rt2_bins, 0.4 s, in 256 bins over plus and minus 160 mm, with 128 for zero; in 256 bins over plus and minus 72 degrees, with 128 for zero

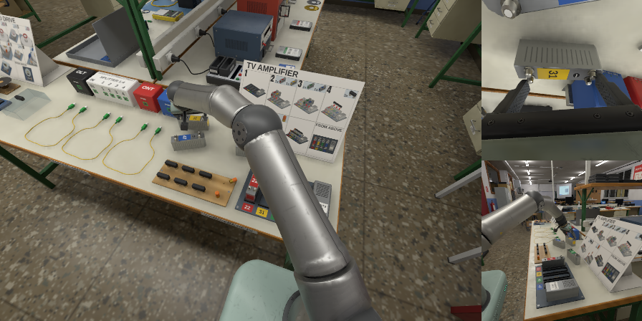R 580 592 73, 48 23 -85, -44 90 0, 102. Camera 2 174 676, 56 19 -81, 33 -94 0

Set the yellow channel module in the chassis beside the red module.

0 120 113 169 128 128 119 42
